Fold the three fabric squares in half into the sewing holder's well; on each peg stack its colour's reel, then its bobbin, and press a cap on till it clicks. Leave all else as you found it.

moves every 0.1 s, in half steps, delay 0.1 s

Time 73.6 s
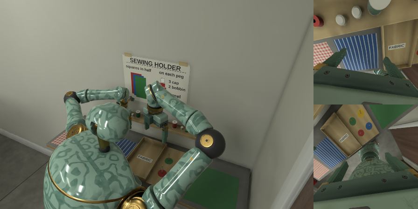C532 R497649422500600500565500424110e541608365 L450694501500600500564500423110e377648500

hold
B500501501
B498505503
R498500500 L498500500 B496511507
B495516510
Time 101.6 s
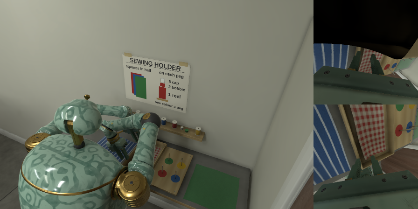C532 R453719453537591482582459461030e494641436 L473719490538591482582458461030e380660491

R458454519511500520500 L461452518510500522500
R467464515508502515500 L467462513507500517500
R485482506 L485480506
hold
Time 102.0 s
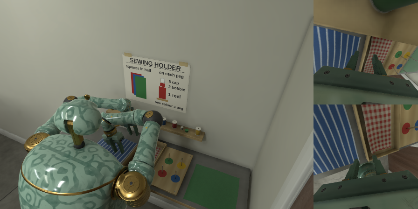C532 R445710456525596488587473458040e496637434 L465710494525596489587473458040e380650491

hold
hold
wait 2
L502500498
R502500498
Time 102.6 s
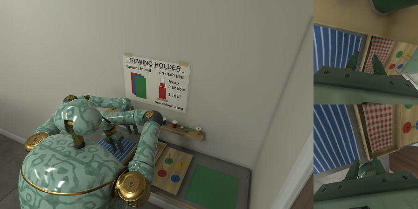C532 R445709456524596489587474458040e496637434 L465710494524596489587474458040e380649491

hold
hold
hold
R489502502502500502500 L489504502502500502500
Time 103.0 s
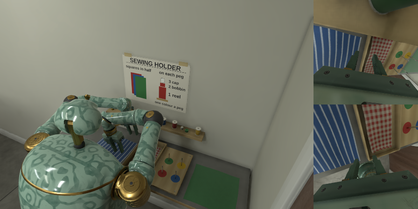C532 R445710456524596489587474458040e496637434 L465710494524596489587474458040e380650491

R477508506503500505505 L479508505503502505505
R462516510503500509500 L466514508503502509500e482496501
R451522512505502509505 L455520513504502511504e480494501
R447522515507502509500 L451522514504502511500
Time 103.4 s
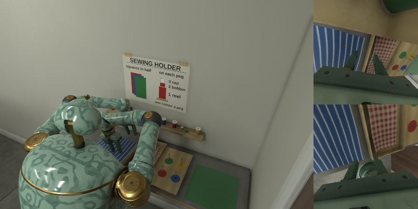C532 R441711458521597490588477458045e494639435 L461712495521597490587477457045e378649491

R447522515506502511503 L449520516504502511504
R447524515506502511500 L449522514504502511500
R447524515506502511504 L451522514506502511503
R445522515506502511500 L449522514506502511500
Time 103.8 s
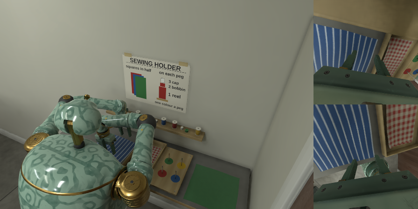C532 R429717461513599493588485455052e487645438 L451717499513599493588485455053e372649491

R449522516506502511500 L451520514507502509500
R462524512505500509500 L462524512505502509500
R472526508505500507500 L474526508503502507500
R481528507505500507500 L481528507503500507500
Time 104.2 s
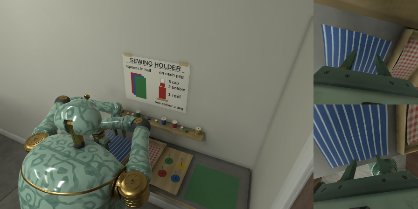C532 R419722464506600496588493454056e481651439 L441722502506600497588493453056e368651491

R481528507503500507500 L479526505503500507500
R483524505503500505500 L483522503
R485518506504502503500 L485518504501500504500
R489514504504500503500e496522501 L489514502
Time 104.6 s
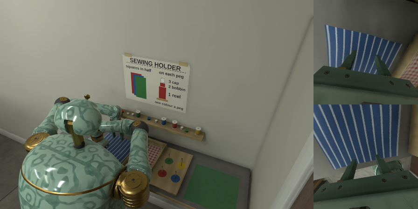C532 R415728466502600499588498453056e479656439 L437727503502600499588498453056e366653491

R494510501502500502500e500518500 L492510501502500502500
R498506500e502508500 L496506501
R498500500
hold
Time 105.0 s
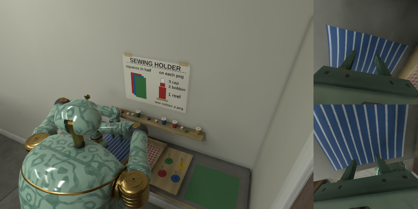C532 R413730467500600500588500453056e478659439 L435730504500600500588500453056e366654491

hold
R500506500 L501506496
R498514500 L503514496
R498518500 L502518498
